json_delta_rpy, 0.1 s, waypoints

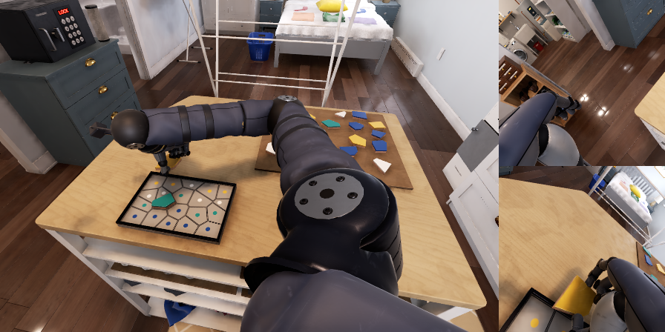R 499 -378 46, -1 -1 -100, 32 -95 0, 26, tips 17 19 107, 16 76 108, 6 45 63, -10 43 56, -22 42 51. L 610 -8 232, 1 0 -100, -100 0 -1, 96, tips 15 12 123, 21 -106 124, 4 -106 125, -13 -107 122, -28 -104 102. Base. Head -61 44. Camera 90 -72 496, 35 -63 -70, -88 -48 0

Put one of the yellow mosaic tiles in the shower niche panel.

{"right": {"position": {"x": 17.1, "y": 44.7, "z": -6.3}, "rotation": {"roll": 0.3, "pitch": -0.6, "yaw": 9.0}, "grip": 0.12, "thumb": {"thumb_x": 0.2, "thumb_y": 7.6, "thumb_z": -2.2}, "index": {"index_x": 0.9, "index_y": -7.8, "index_z": -2.7}, "middle": {"middle_x": 0.0, "middle_y": 0.1, "middle_z": 0.0}, "ring": {"ring_x": -0.1, "ring_y": 0.3, "ring_z": -0.2}, "little": {"little_x": 0.4, "little_y": 0.0, "little_z": 0.1}}, "left": {"position": {"x": -0.1, "y": -0.1, "z": 0.2}}, "head": {"pan": 0.1, "tilt": 0.0}}
